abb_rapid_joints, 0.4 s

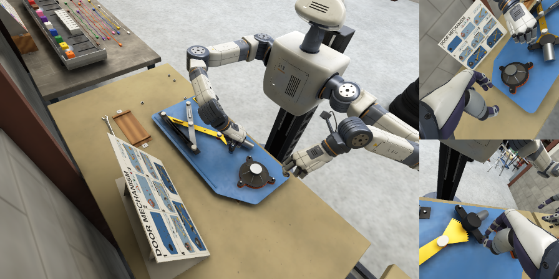R joints 92 14 -90 78 128 -84 -81, 465 46 85, -1 0 -100, -80 60 1, 2, tips 15 34 124, 16 57 125, 7 44 64, -10 42 56, -22 41 51. L joints 60 87 -40 131 90 -71 21, 421 299 162, 0 -1 -100, -91 42 0, 47, tips 15 -16 124, 24 -78 125, 6 -78 125, -10 -41 66, -21 -39 60. Torso joints 617. Base. Camera 946 420 826, -43 -47 -77, -78 62 6
T_ROB_R: MoveAbsJ [91.6,13.6,-90.3,78.4,128.3,-83.6,-80.5], vmax, fine, tool0;
T_ROB_R: g_MoveTo 1.8;
T_ROB_R: Set_thumb [15.0,33.7,123.9];
T_ROB_R: Set_index [16.0,56.8,125.3];
T_ROB_R: Set_middle [6.6,44.1,63.5];
T_ROB_R: Set_ring [-10.4,41.9,56.1];
T_ROB_R: Set_little [-21.7,41.1,51.4];
T_ROB_L: MoveAbsJ [59.7,86.8,-39.6,131.4,89.7,-71.1,21.0], vmax, fine, tool0;
T_ROB_L: g_MoveTo 46.5;
T_ROB_L: Set_thumb [15.3,-16.1,124.4];
T_ROB_L: Set_index [23.9,-77.6,125.3];
T_ROB_L: Set_middle [6.3,-77.6,125.3];
T_ROB_L: Set_ring [-9.8,-40.6,65.8];
T_ROB_L: Set_little [-21.1,-38.8,60.0];
Set_torso [616.7];
Set_base [0.0,0.0,0.0];

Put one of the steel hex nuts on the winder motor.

T_ROB_R: MoveAbsJ [91.2,13.7,-90.4,78.5,127.9,-83.4,-80.7], vmax, fine, tool0;
T_ROB_R: g_MoveTo 0.0;
T_ROB_R: Set_thumb [15.9,43.9,120.5];
T_ROB_R: Set_index [17.8,46.8,121.1];
T_ROB_R: Set_middle [6.5,44.1,63.3];
T_ROB_R: Set_ring [-10.6,42.2,55.7];
T_ROB_R: Set_little [-21.2,40.9,52.0];
T_ROB_L: g_MoveTo 46.3;
T_ROB_L: Set_thumb [15.4,-16.2,124.4];
T_ROB_L: Set_index [23.9,-77.5,125.3];
T_ROB_L: Set_middle [6.4,-77.5,125.3];
T_ROB_L: Set_ring [-9.8,-40.7,65.8];
T_ROB_L: Set_little [-20.9,-38.7,60.0];
Set_base [0.0,0.1,0.0];
